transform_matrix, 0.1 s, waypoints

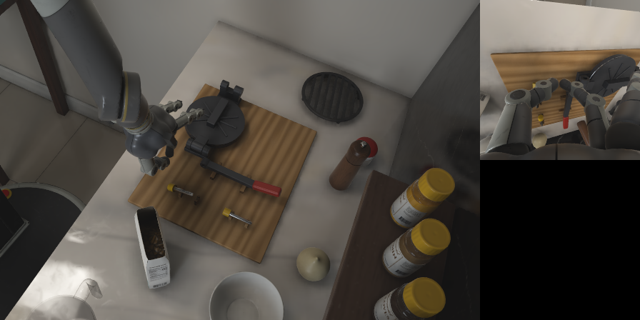R 483 262 75, 16 28 -95, -6 96 27, 1, tips 0 -15 175, 30 124 158, 0 9 178, -30 123 158. Camera 787 -196 962, -14 51 -85, 88 45 12
matrix: -0.985 -0.064 0.159 0.483 -0.018 0.961 0.276 0.262 -0.170 0.269 -0.948 0.075; gripper: 0.001; thumb: 0.000 -0.015 0.175; index: 0.030 0.124 0.158; middle: 0.000 0.009 0.178; ring: -0.030 0.123 0.158

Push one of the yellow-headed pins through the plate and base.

matrix: -0.986 -0.055 0.160 0.484 -0.008 0.961 0.276 0.262 -0.169 0.271 -0.948 0.075; gripper: 0.010; thumb: 0.000 -0.021 0.175; index: 0.030 0.125 0.157; middle: 0.000 0.018 0.178; ring: -0.030 0.125 0.156
